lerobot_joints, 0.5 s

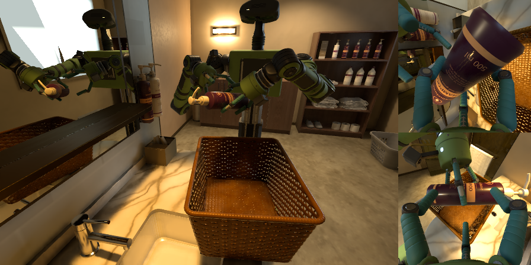R joints 33 33 -6 133 -116 78 -37, 496 -109 1202, 64 68 -36, 71 -35 61, 102. L joints 76 9 -49 63 -80 90 -108, 531 -76 1154, -20 -72 -66, -43 67 -60, 81. Torso joints 798. Camera 1227 17 1357, -88 -25 -40, -27 96 -1
{"right_j1.pos": 32.5, "right_j2.pos": 33.0, "right_j3.pos": -5.9, "right_j4.pos": 133.1, "right_j5.pos": -116.0, "right_j6.pos": 78.3, "right_j7.pos": -37.3, "right_grip.pos": 100, "left_j1.pos": 75.6, "left_j2.pos": 9.2, "left_j3.pos": -48.8, "left_j4.pos": 63.3, "left_j5.pos": -80.3, "left_j6.pos": 89.8, "left_j7.pos": -108.0, "left_grip.pos": 79, "t1.pos": 797.6}

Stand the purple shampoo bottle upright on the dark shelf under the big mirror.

{"right_j1.pos": 34.3, "right_j2.pos": 29.4, "right_j3.pos": -11.7, "right_j4.pos": 129.0, "right_j5.pos": -121.7, "right_j6.pos": 76.0, "right_j7.pos": -38.8, "right_grip.pos": 100, "left_j1.pos": 75.7, "left_j2.pos": 9.2, "left_j3.pos": -48.6, "left_j4.pos": 62.9, "left_j5.pos": -80.0, "left_j6.pos": 90.1, "left_j7.pos": -108.5, "left_grip.pos": 72, "t1.pos": 797.8}
